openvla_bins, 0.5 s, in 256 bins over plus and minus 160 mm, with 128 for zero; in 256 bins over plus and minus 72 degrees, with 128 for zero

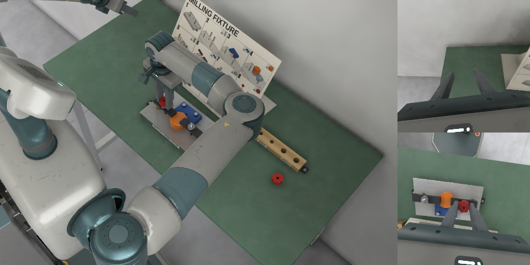R -113 -104 1470, -2 54 84, -71 -60 37, 35. L -261 -452 1620, 35 -3 94, 82 49 -30, 60. Camera 2124, 2 -54 -84

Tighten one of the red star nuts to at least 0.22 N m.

128 128 128 126 185 216 0 128 128 128 128 128 128 120
